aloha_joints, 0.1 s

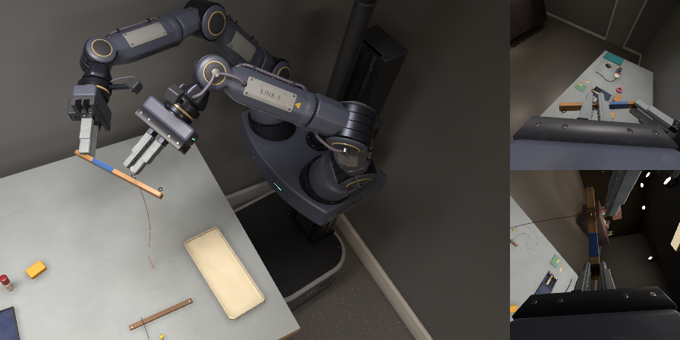R joints -15 43 -3 44 48 52 29, 700 18 466, 50 83 -23, 23 13 96, 17. L joints -16 30 30 57 -77 69 -119, 647 123 507, 85 20 -49, 31 -94 14, 9. Torso joints 523. Camera 836 654 1240, -41 -44 -80, -82 56 11
[-0.287, 0.520, 0.515, 0.997, -1.336, 1.203, -2.075, 0.08, -0.266, 0.749, -0.047, 0.764, 0.842, 0.900, 0.500, 0.15, 0.523]

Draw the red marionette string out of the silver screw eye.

[-0.342, 0.533, 0.524, 0.923, -1.449, 1.204, -2.183, 0.07, -0.201, 0.785, 0.061, 0.738, 0.941, 0.875, 0.308, 0.00, 0.523]
